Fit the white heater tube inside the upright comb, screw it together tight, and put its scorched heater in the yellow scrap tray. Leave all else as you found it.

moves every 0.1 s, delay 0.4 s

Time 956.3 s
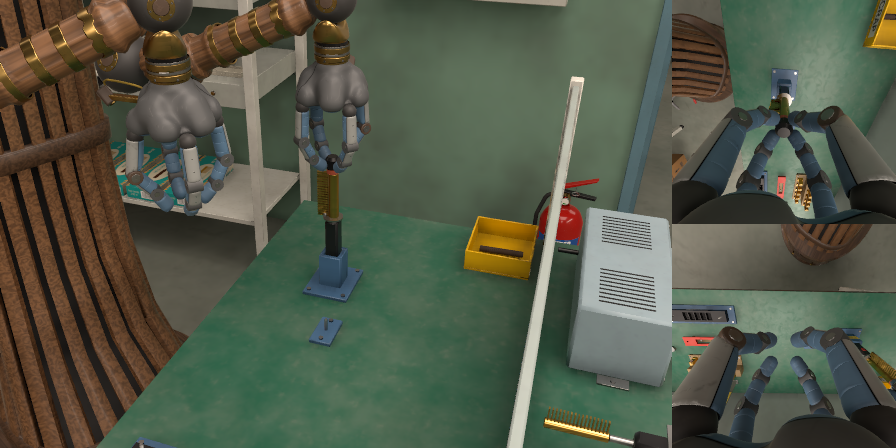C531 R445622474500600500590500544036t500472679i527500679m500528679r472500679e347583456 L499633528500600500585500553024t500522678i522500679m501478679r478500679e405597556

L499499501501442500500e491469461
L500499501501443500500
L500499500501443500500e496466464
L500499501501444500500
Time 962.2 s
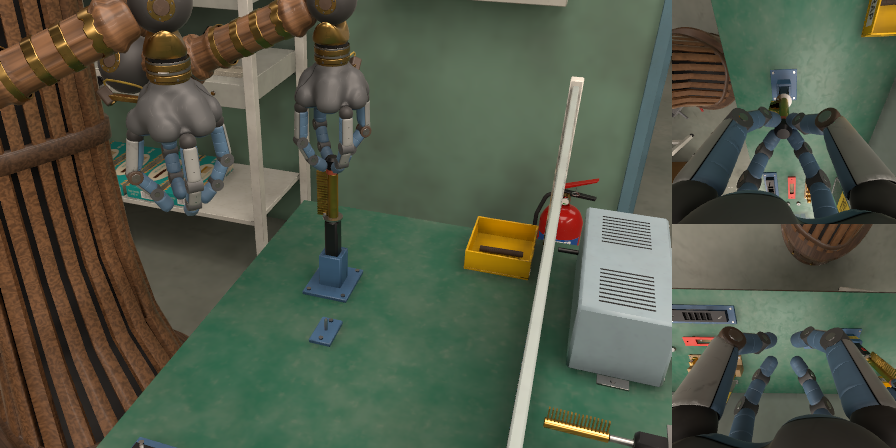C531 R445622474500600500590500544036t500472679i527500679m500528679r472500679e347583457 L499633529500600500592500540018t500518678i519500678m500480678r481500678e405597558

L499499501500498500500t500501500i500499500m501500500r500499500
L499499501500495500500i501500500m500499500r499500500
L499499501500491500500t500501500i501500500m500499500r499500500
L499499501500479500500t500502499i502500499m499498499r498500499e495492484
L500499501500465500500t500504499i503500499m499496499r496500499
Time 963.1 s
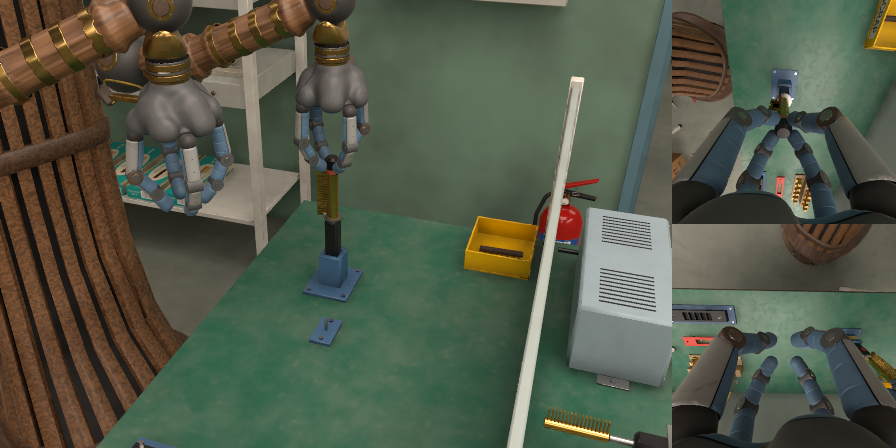C531 R445622474500600500590500544036t500472679i527500679m500528679r472500679e347583456 L499633529500600500583500555024t500521679i522500679m500478679r479500679e404596555

L499499501501443500500
L499499501501443500500e495466464
L500499501501444500500
L500499501501445500500e500466469
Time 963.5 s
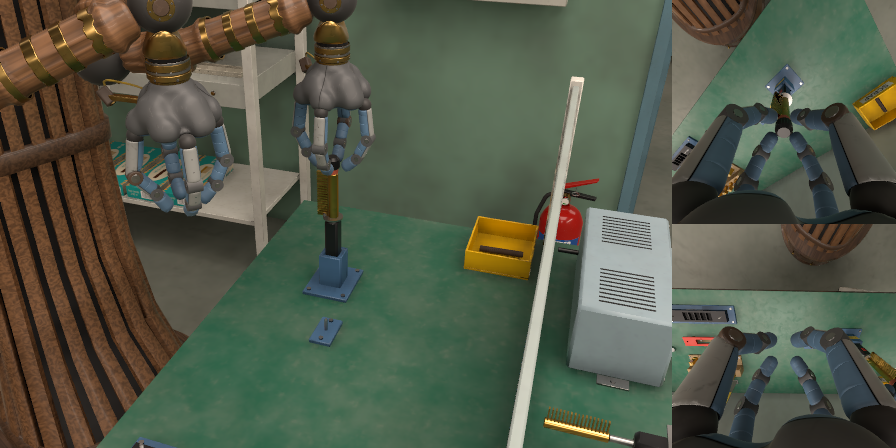C531 R445622474500600500590500544036t500472679i527500679m500528679r472500679e347584456 L499633528500600499522501598034t500527679i527500679m500473679r473500679e399587541

L500499502501446500500
L500499501500446500500
L500499501501446499500e504467476
L499499501501447500500
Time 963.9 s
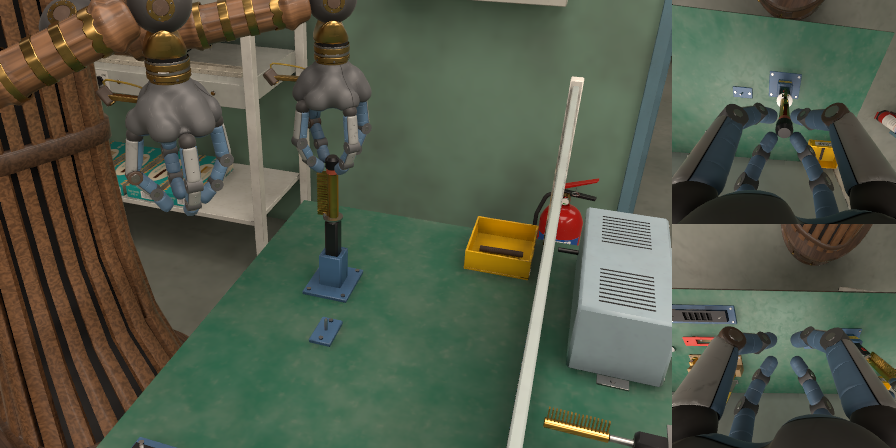C531 R445622474500600500590500544036t500472679i527500679m500528679r472500679e347583456 L499633528500600499440500580035t500527679i527500679m500473679r473500679e396573525

L499498501500448500500
L500499501500448500500
L500499501501448500500e509470484
L500499501501449500500
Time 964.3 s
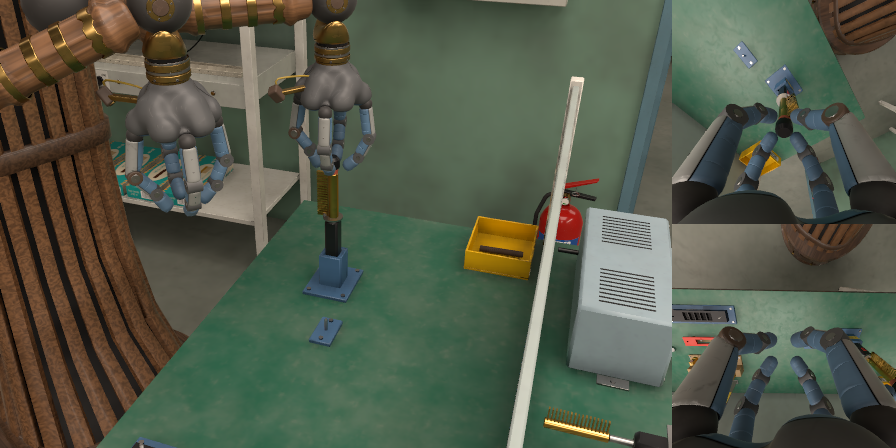C531 R445622474500600500590500544036t500472679i527500679m500528679r472500679e347583457 L499633529500600500401500510035t500527679i527500679m500473679r473500679e396558514

L499499501500449500500
L499499502500451500500e510474489
L500499502500457499500
L500499501500473499500
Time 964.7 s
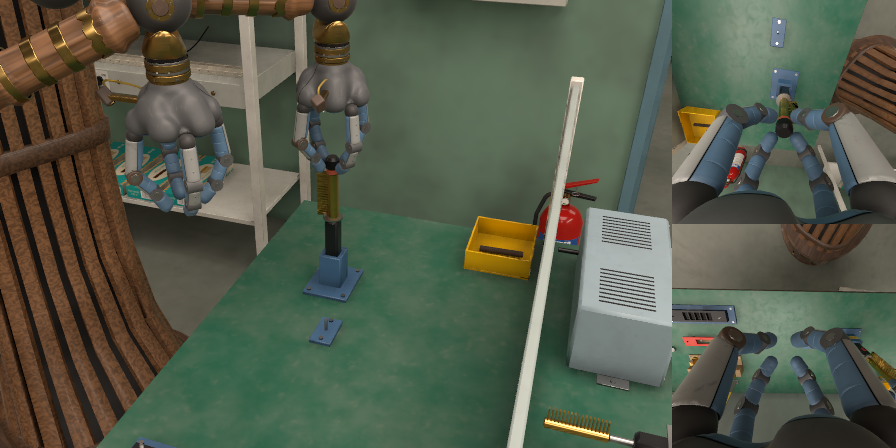C531 R445622474500600500590500544036t500472679i527500679m500528679r472500679e347584456 L499633529500600500423500436035t500527679i527500679m500473679r473500679e399545506

L499499501500490500500
hold
hold
L500500501500501500500t500498500i498500500m500503500r502501500
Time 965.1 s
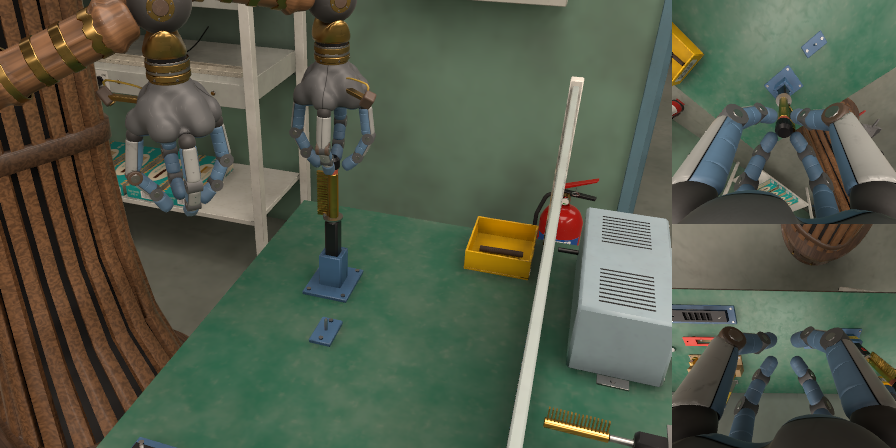C531 R445622474500600500590500544036t500472679i527500679m500528679r472500679e347584456 L499633529500600500477500403035t500527679i527500679m500473679r473500679e403534501

L500500502500502500500t500495500i495500500m500505500r505501500
L500500502500504500500i495500500m500506500r505500500
L500500501500505500500t500495500i494500500m500506500r505500500
L500500501500506500500t500495500i494500500m500506500r505500500
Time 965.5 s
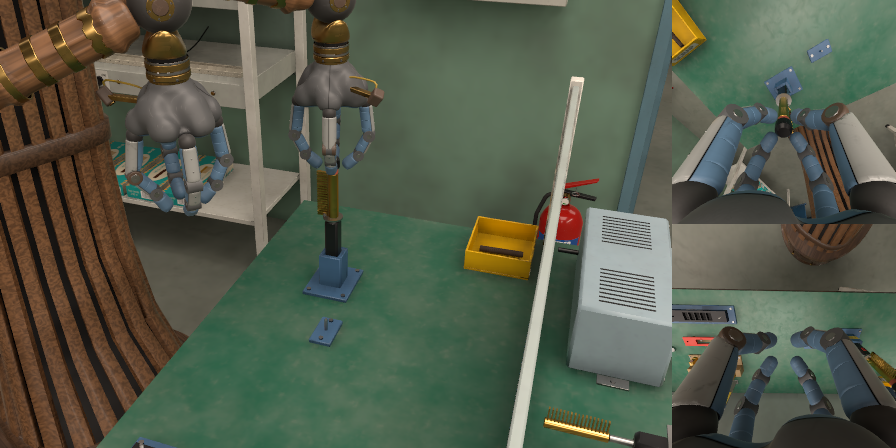C531 R445622474500600500590500544036t500472679i527500679m500528679r472500679e347584456 L499633528500600500493500400035t500527679i527500679m500473679r473500679e403533501

L500500501500510500500t500495500i494500500m500506500r505500500
L499500501500523500500t500499500i498500499m500502499r501500499e499511504
L499501502500536500500t500493496i489500494m501512493r511500494
L500501502500545500500t500486491i479500487m501522486r521499487
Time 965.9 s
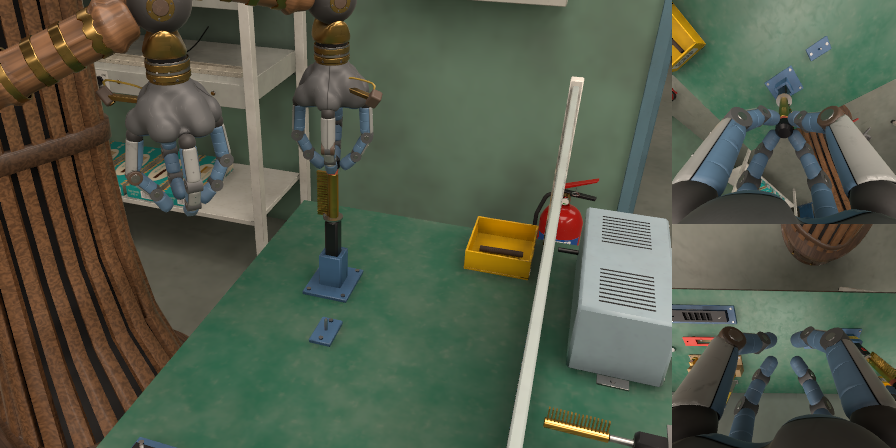C531 R445622474500600500590500544036t500472679i527500679m500528679r472500679e347584456 L499633528500600500487500401023t500521679i521500679m500479679r478500679e403534501

L500500502500550500500t500481488i473500482m501529481r528499482
L500499501499552500500m501528482r527499483e495527513
L499499501499552500500r526499484
L500499502500552500500m501527483
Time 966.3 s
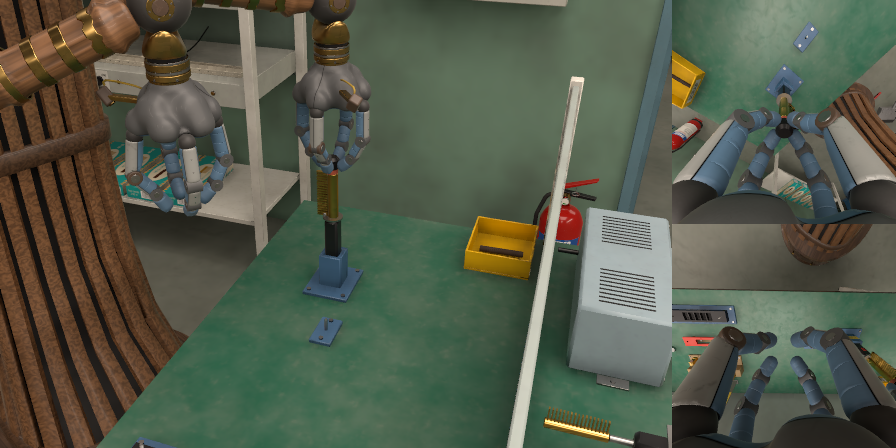C531 R445622474500600500590500544036t500472679i527500679m500528679r472500679e347584456 L499633528500600500457500410020t500520679i519500679m499480680r479501679e401538503

L500499502500552500500e498529518
L500499501500552500500
L500499501500553500500
L500499502500555501500e502531524
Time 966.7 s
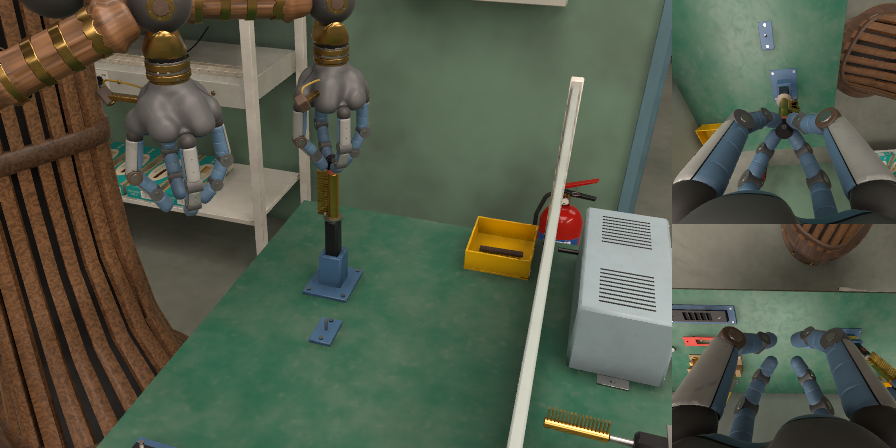C531 R445622474500600500590500544036t500472679i527500679m500528679r472500679e347584456 L499633528500600500406500466018t500518678i518500678m499481679r481500678e397551509

L499499502500555501500i475501484
L500499501499554500500
L500500501499555500500e507531529
L500499502500557500500
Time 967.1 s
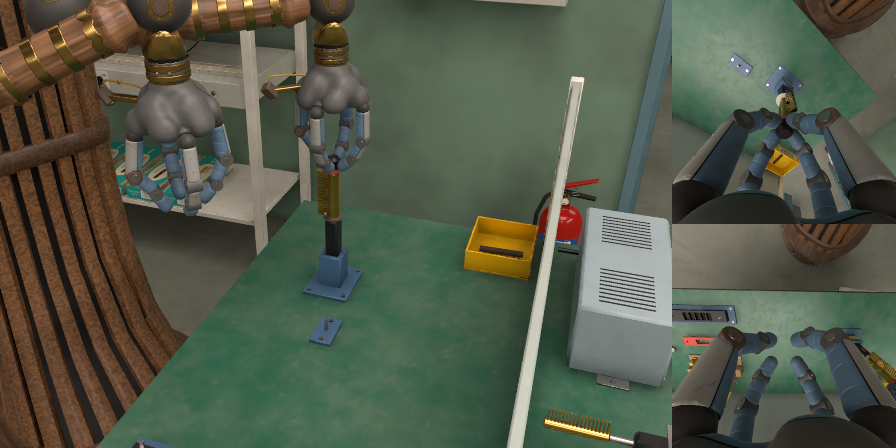C531 R445622474500600500590500544036t500472679i527500679m500528679r472500679e347584456 L499633528501600501415500552018t500518678i518500678m499481679r480500678e395565519

L499499501500558500500e511529533
L500499502500557500500
L500499502499557500500e515525535
L500499502499555501500
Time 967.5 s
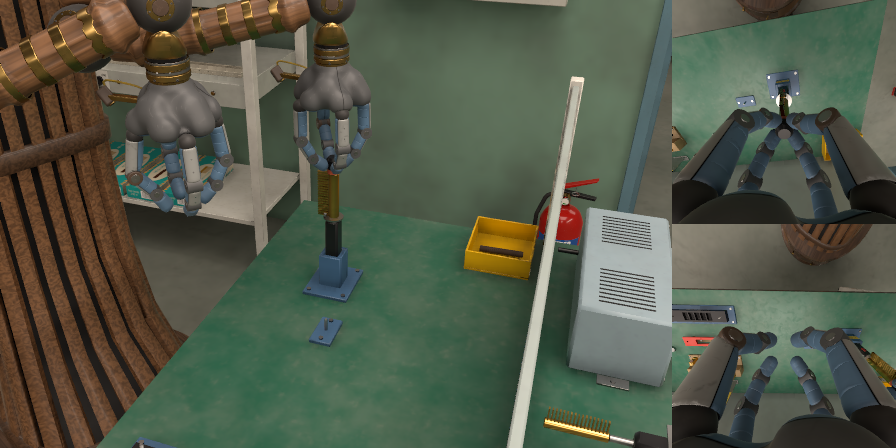C531 R445622474500600500590500544036t500472679i527500679m500528679r472500679e347583457 L499634528500600500482500598018t500518678i518500678m499481679r480500678e396579531

L499499501500550500500e516517529
L500499501500540500500
L500499501499522500500
hold
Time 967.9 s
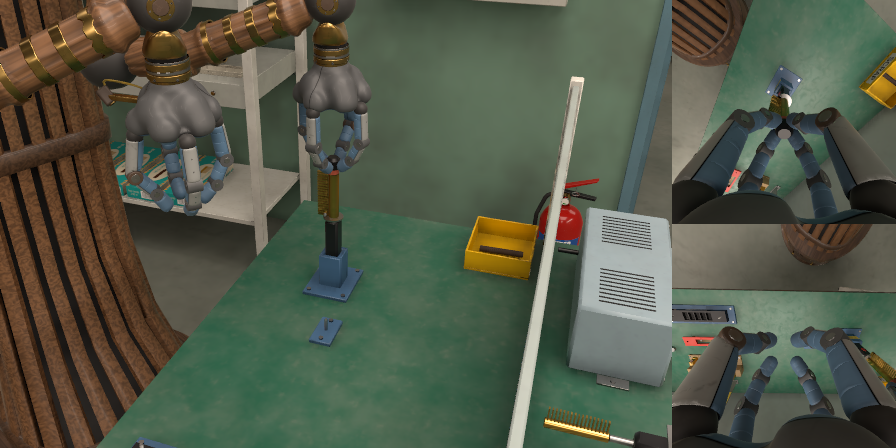C531 R445622474500600500590500544036t500472679i527500679m500528679r472500679e347584456 L499633529500600500563500577017t500518678i518500678m499481679r480500678e400591547

hold
Li475502484m502527483r526498484
hold
hold
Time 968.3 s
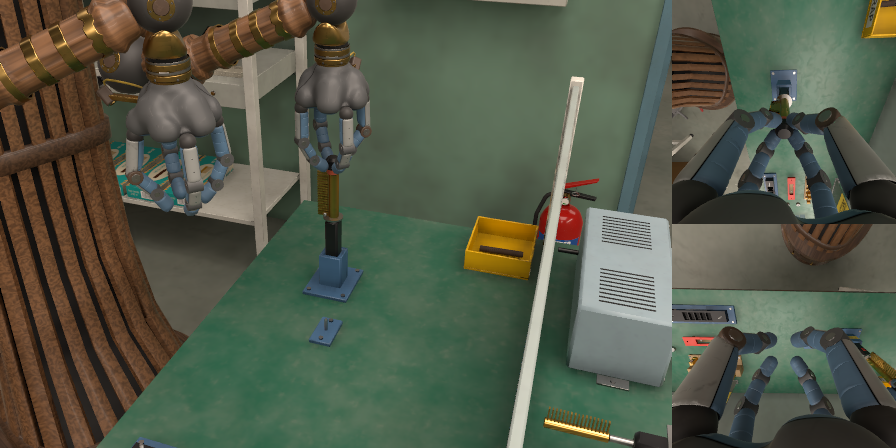C531 R445622474500600500590500544036t500472679i527500679m500528679r472500679e347584456 L499634529500600500592500539017t500518678i518500678m499481679r481500678e405597558

hold
L499498501
hold
hold
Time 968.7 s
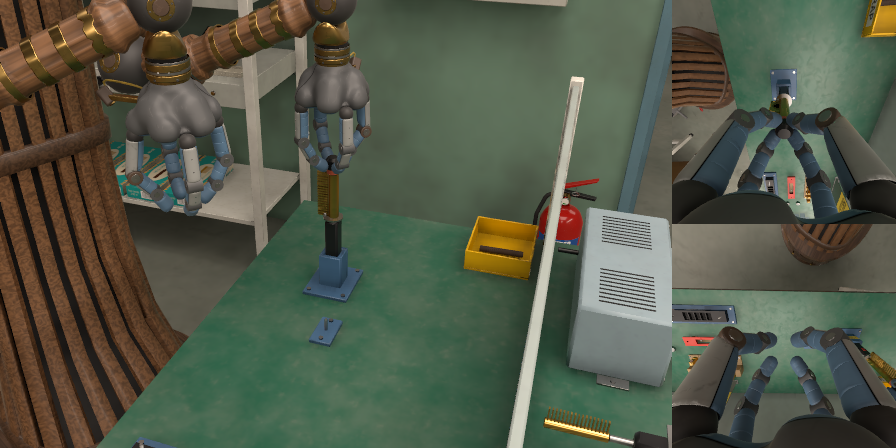C531 R445622474500600500590500544036t500472679i527500679m500528679r472500679e347584456 L499634529500600500592500540017t500518678i518500678m500481679r481500678e405598558

Lt500488493i483501490m501519489r517499490
L499498500500498500500t500497499i496500498m500505498r504500498
L499498500500494500500t500501500i501500500m500499500r499500500
L499498501500488500500t500501500i501500500m500499500r499500500e497494488
L499498501500475500500t500502499i501500499m500498499r498500499
L499498501500462500500t500502499i502500499m500498499r498500499e491485474
L499499501500452499500t500506500i506499500m499494500r494500500e488479466
L499499500500446500500i507499500m499494500r494500501
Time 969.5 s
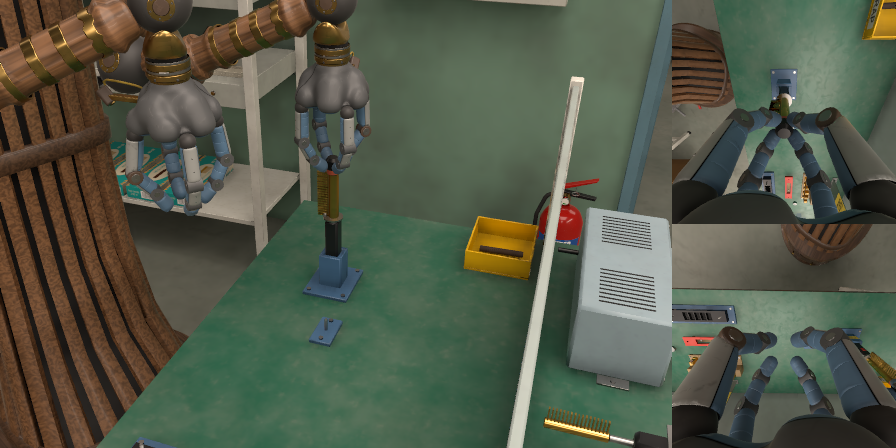C531 R445622474500600500590500544036t500472679i527500679m500528679r472500679e347584456 L499633528500600500590500544020t500520679i520500679m500480679r479500679e405597557

L499499500501444500500r496500501e491472462
L500499501501444500500i502500500m500498500
L499499501501443500500e494468464
L499499501501443500500m500501500
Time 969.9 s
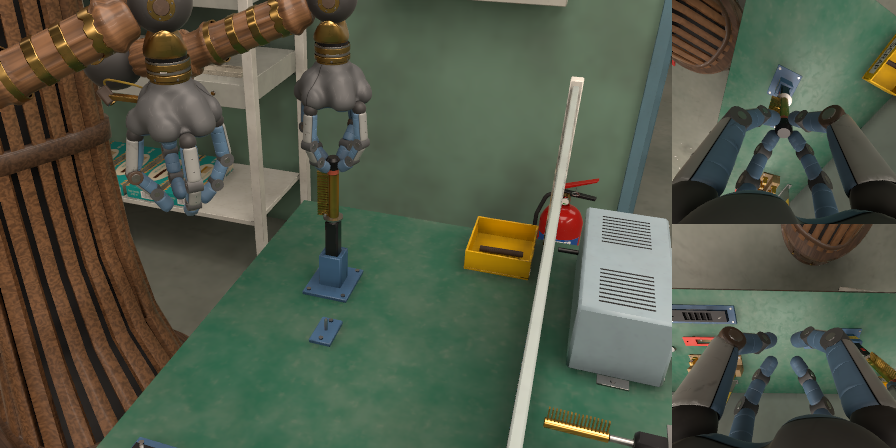C531 R445622474500600500590500544036t500472679i527500679m500528679r472500679e347583456 L499633529500600499564501577025t500522678i522501678m501477679r477500678e400591547

L499499500501444500500e498466467
L500499501500444500500
L500499501500445500500e502466472
L500499502501446500500
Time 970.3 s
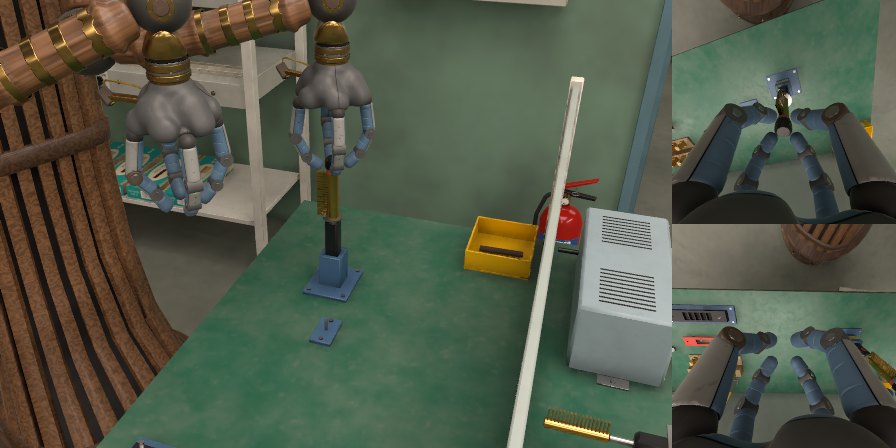C531 R445622474500600500590500544036t500472679i527500679m500528679r472500679e347583456 L499633529500600499473500596035t500527679i527500678m500472679r472500679e396579531

L499499501501446500500
L499499501500446500500e506468479
L500499501500447499500
L500499501501448500500
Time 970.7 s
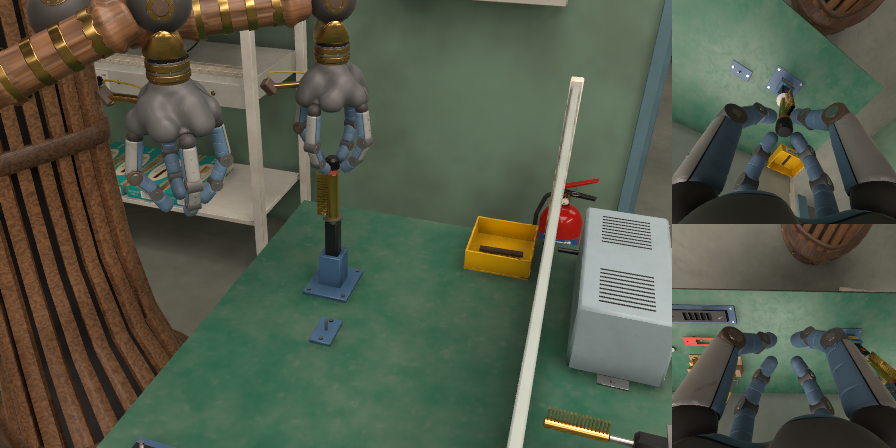C531 R445622474500600500590500544036t500472679i527500679m500528679r472500679e347583456 L499633529500600499410500544034t500527679i527500678m500473679r472500679e396564518

L500499501501449500500e510470484
L500499501500449500500
L499499501500450500500
L500499502500453500500
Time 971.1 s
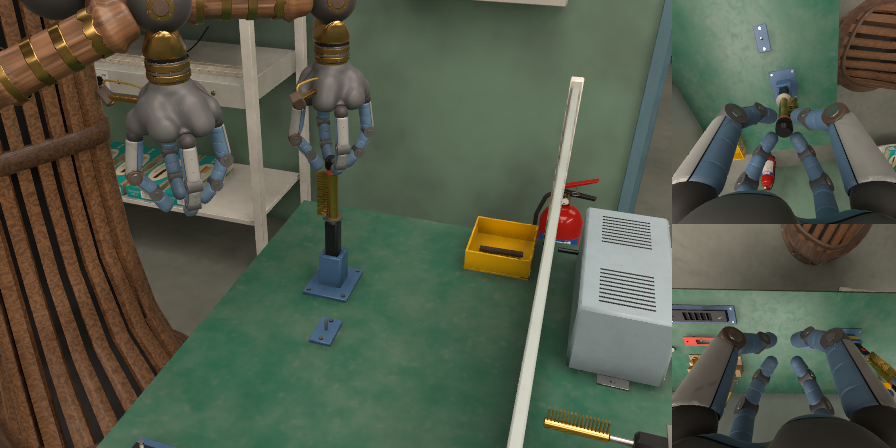C531 R445622474500600500590500544036t500472679i527500679m500528679r472500679e347584457 L499633528500600499407500464034t500527679i527500678m500473679r472500679e398550509

L500499501500464499500
L499499501500482499500e505490497
hold
hold
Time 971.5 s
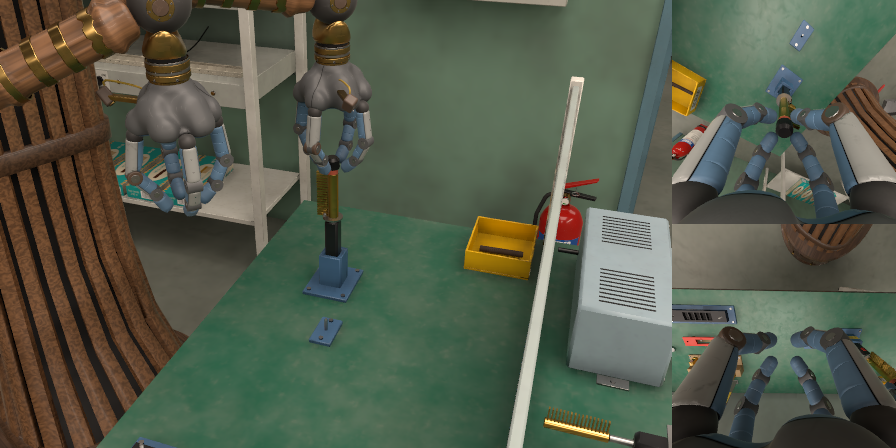C531 R445622474500600500590500544036t500472679i527500679m500528679r472500679e347584456 L499633528500600500458500409034t500527679i527500678m500473679r472500679e402538503

hold
hold
L500500501500501500500t500498500i499500500m500502500r502500500
L500500501500502500500t500495500i496500500m500505500r505500500
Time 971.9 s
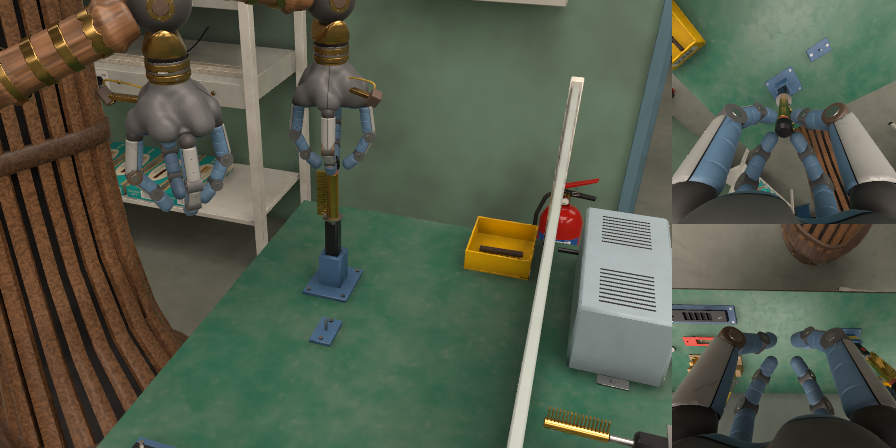C531 R445622474500600500590500544036t500472679i527500679m500528679r472500679e347584456 L499633528500600500490500400034t500527679i527500678m500473679r472500679e403532501

L500500501500504500500
L500500501500505500500t500495500i496500500m500505500r505500500
L500500502500507500500t500495500i496500500m500505500r505500500
L500499502500510500500t500495500i496500500m500505500r505500500
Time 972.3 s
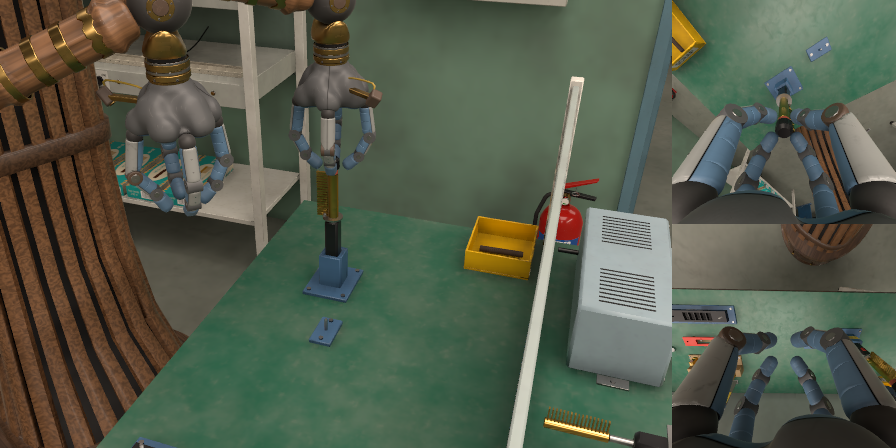C531 R445622474500600500590500544036t500472679i527500679m500528679r472500679e347584457 L499633528500600500489500401033t500526679i527500678m500474679r473500679e403533501

L499499501500520500500t500501500i496500501m500501500r501500500
L499500501500530500500i495500500
L500500501500535500500t500495498i495500498m501508497r507500497
L500500502500535500500t500486493i485500490m501519490r519500490e498517507
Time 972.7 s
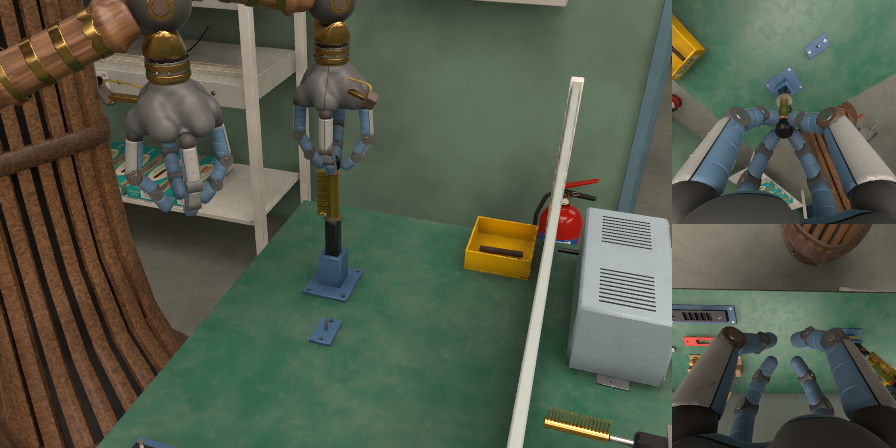C531 R445622474500600500590500544036t500472679i527500679m500528679r472500679e347584456 L499633528500600500482500402023t500521679i523500679m500478679r478500679e403534502

L500500502499535500500t500479489i475501483m501529482r529499482
L500499501499535500500t500478486i471501480m500532479r532499479
L500499501500536500500t500478487i472501481r530499480
L500499501500536500500m500531480
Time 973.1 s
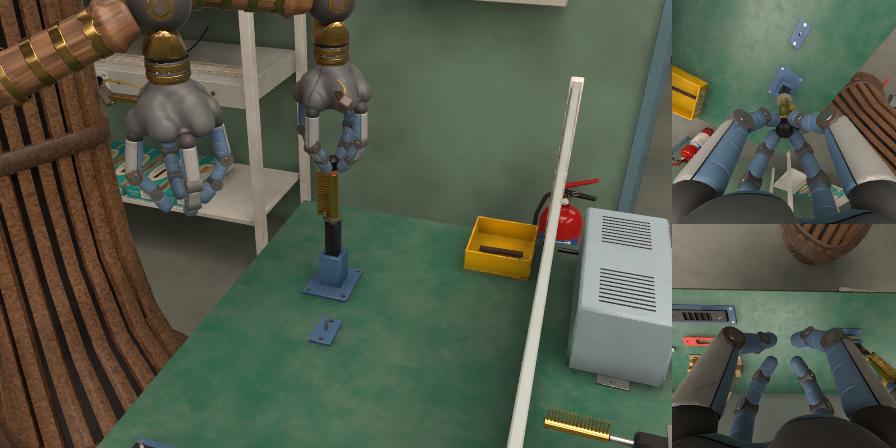C531 R445622474500600500590500544036t500472679i527500679m500528679r472500679e347584456 L499633528500600501439501421020t500520679i519499679m499480680r479501679e400541504

L499498501500535500500i473501482e500518511
L500498501500535500500
L500499501499536500500
L500499502499536500500
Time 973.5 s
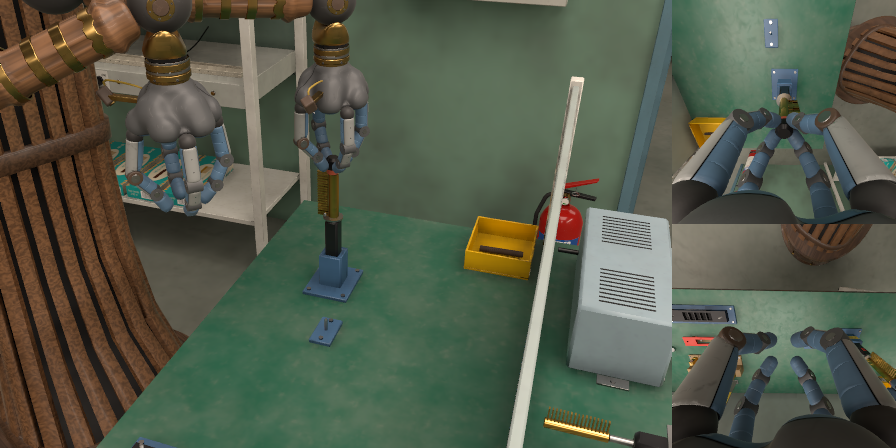C531 R445622474500600500590500544036t500472679i527500679m500528679r472500679e347584456 L499634528500600500407501463018t500518678i518499678m499481679r481500679e398549508

L500499502500535500500e501519513
L500499501500535500500
L500499501499536500500
L500499502500536500500i474504483m504531479r530497480
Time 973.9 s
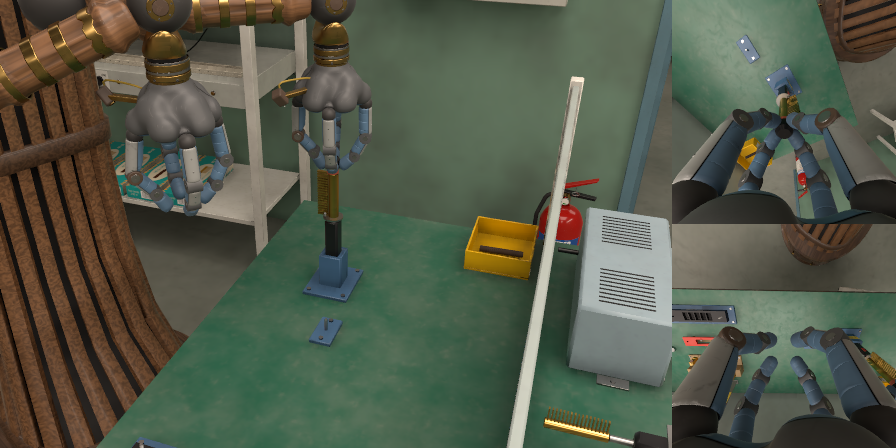C531 R445622474500600500590500544036t500472679i527500679m500528679r472500679e347583457 L499633528500600500401500516018t500518678i518499678m499481679r481501679e396558514

L500499502500536500500e504519516
L500499501499536501500r531495480
L500499501499536500500
L500499502500536500500i475506484m506531480r531494480
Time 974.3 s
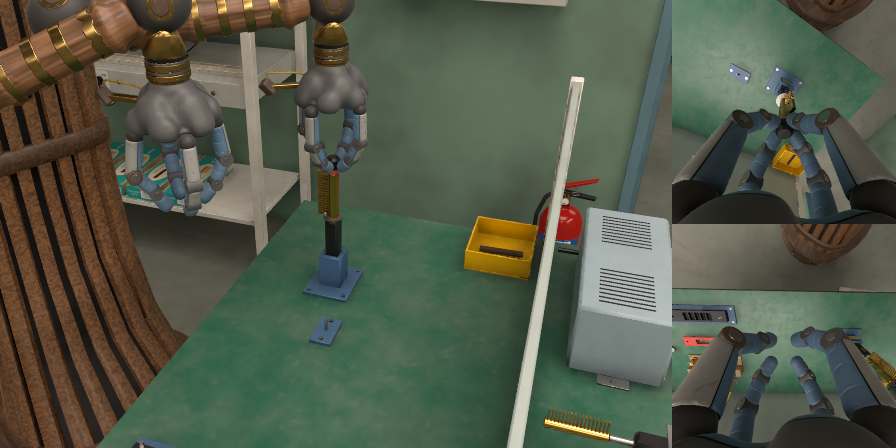C531 R445622474500600500590500544036t500472679i527500679m500528679r472500679e347583456 L499633528500600500419500558018t500518678i518498678m497481679r480502679e395567521

L500499501500537500500e505511511
L501499501499535500500e504501501
L500499501499526500500i476508484m508531480r531492480e504498497
L500499501500518500500i476510484m510531479r531491480e503496495
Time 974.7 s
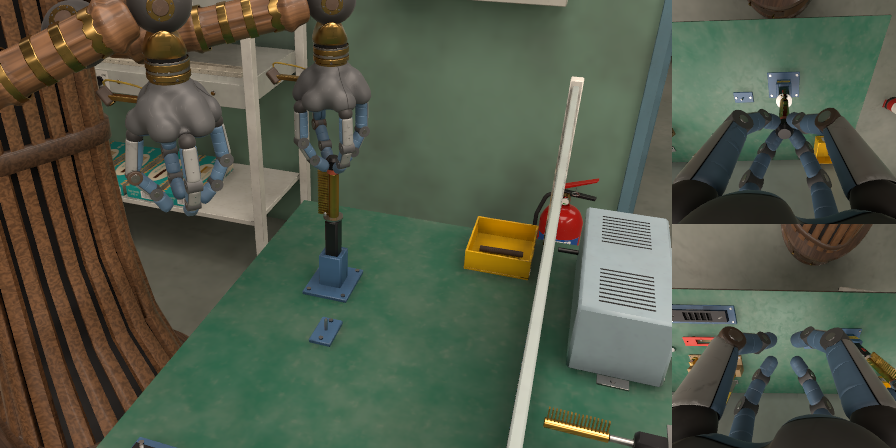C531 R445622474500600500590500544036t500472679i527500679m500528679r472500679e347583456 L499633528500600500466500594018t500519679i518497677m496481679r480503679e395576529

L500499501500514500500i475512484m511531479r530489480e503495495
L500499501500513500500i475514484m512531480r529487481
L500499501500513500500i474515484r528485482
L499499501500513500500i474517483m513531479r528484481e504505504
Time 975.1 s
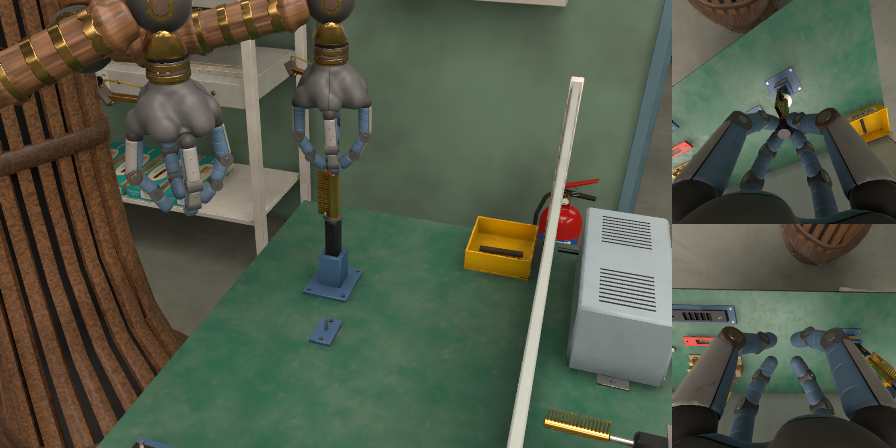C531 R445622474500600500590500544036t500472679i527500679m500528679r472500679e347584456 L499633529500600500509500600018t500519679i518494678m494481679r481505678e396579532

L499499501499512500500e502500499
L499499501500513500500t500478486i474519483m515531479r528482481e502496496
L499499501500498500500i474520483r527481481e502500500
Li474521482m516530479r527481481
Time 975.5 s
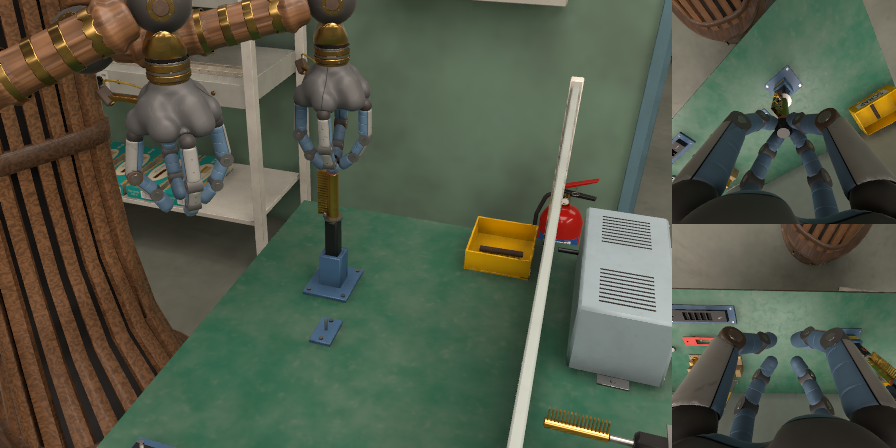C531 R445622474500600500590500544036t500472679i527500679m500528679r472500679e347583456 L499633528500600500527500596017t500518679i519493678m494482678r482506678e396579532

hold
Lt499477486m516530480r526488482
hold
Lt499484491i478509488m512522487r519493489
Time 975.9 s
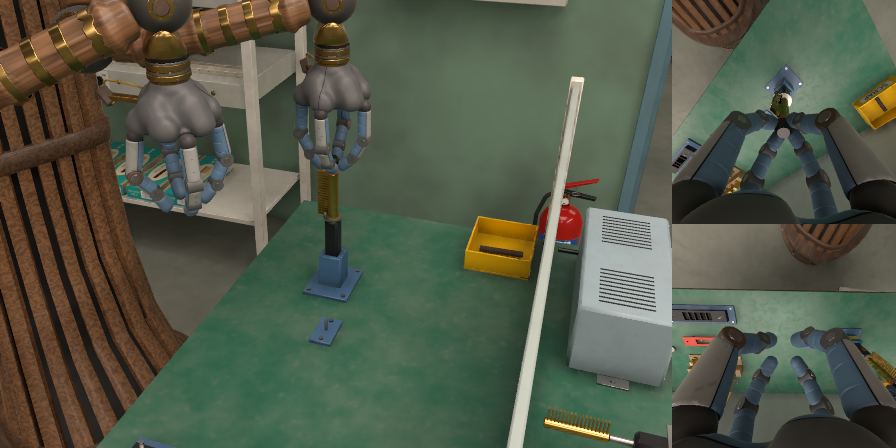C531 R445622474500600500590500544036t500472679i527500679m500528679r472500679e347583456 L499634528500600500533500594017t500519679i519494678m494482678r482502678e396579532

L499499501500500500500t500495497i494504497m504507497r506497497
L499499501500499500500t500501500i501500500m500499500r499500500
L499499501500499500500t500501500i502501500m500499500r499500500
L499499502500499500500t500501499i502501500m501498499r499499499
L500498501500496500500t500502499i502502500m501498499r498499499
L500496501500495499500t500506499i506503500m502493499r494500499
